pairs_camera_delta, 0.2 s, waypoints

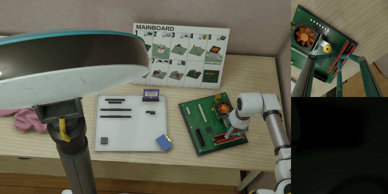R 366 160 1548, -2 47 88, 31 84 -44, 5, tips 0 -15 199, 4 4 198, -5 3 198. Base. Camera 1472, 3 -48 -88

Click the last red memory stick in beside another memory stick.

position x=+0 y=+2 z=+2 rotation rx=+0.8 ry=-0.4 rz=-0.3 grip=+6 thumb thumb_x=+0 thumb_y=+3 thumb_z=+0 index index_x=+5 index_y=+3 index_z=+1 middle middle_x=-6 middle_y=+3 middle_z=+0 | base forward=+0 left=+0 turn_left=+0.0
